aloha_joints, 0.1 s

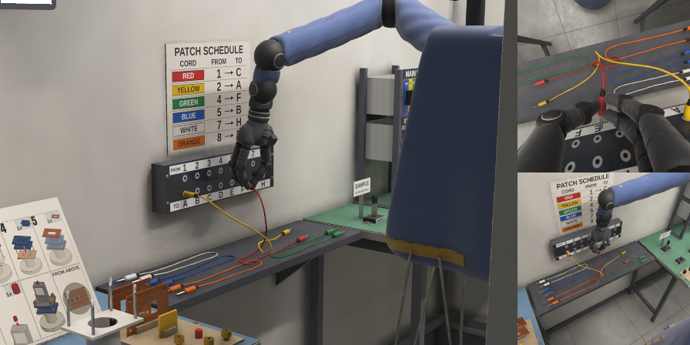R joints 116 32 -118 112 -66 5 95, 759 -134 1040, 17 3 -98, 29 95 8, 5, tips 0 -16 176, 15 10 178, -15 11 177. Torso joints 725. Base. Camera -635 1636 1481, 60 -78 -18, -79 -61 0
[2.026, 0.564, -2.066, 1.957, -1.146, 0.095, 1.661, 0.03, 0.000, -0.016, 0.176, 0.015, 0.010, 0.178, -0.015, 0.011, 0.177, 0.725, 0.000, 0.000, 0.000]

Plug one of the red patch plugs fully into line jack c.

[2.040, 0.481, -2.059, 1.883, -1.160, 0.223, 1.525, 0.00, 0.000, 0.013, 0.160, 0.015, -0.012, 0.166, -0.015, -0.011, 0.167, 0.725, 0.000, 0.000, 0.000]
